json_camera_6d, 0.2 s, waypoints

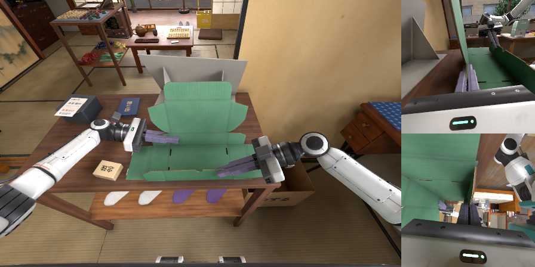R 65 121 501, -87 35 34, 2 72 -69, 3. L -95 21 599, 98 13 16, 2 71 -70, 3. Base. Head 0 50. Camera 1276, 0 -64 -77
{"right": {"position": [0.065, 0.121, 0.501], "rotation": [0.485, 0.597, 0.639, 0.024, 0.722, -0.692], "gripper": 0.003}, "left": {"position": [-0.095, 0.021, 0.599], "rotation": [0.204, -0.692, -0.693, 0.022, 0.711, -0.703], "gripper": 0.003}, "base": [0.000, 0.000, 0.000], "head": [0.000, 0.872]}

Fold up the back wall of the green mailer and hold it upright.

{"right": {"position": [0.065, 0.115, 0.514], "rotation": [0.485, 0.713, 0.506, 0.014, 0.572, -0.820], "gripper": 0.002}, "left": {"position": [-0.095, 0.026, 0.606], "rotation": [0.206, -0.623, -0.754, 0.022, 0.774, -0.633], "gripper": 0.000}, "base": [0.000, 0.000, 0.000], "head": [-0.003, 0.872]}
